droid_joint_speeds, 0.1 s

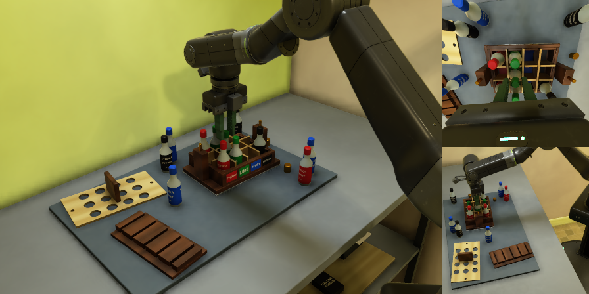R joints 47 59 47 0 74 -5, 473 -537 130, 0 1 -100, -67 -74 0, 27. Torso joints 507. Base. Camera 396 431 621, 8 -87 -48, -100 -8 -2

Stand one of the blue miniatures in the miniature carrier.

[0.00, -0.09, -0.06, -0.01, 0.12, 0.01, 0.73, -0.001, 0.000, 0.000, 0.00]
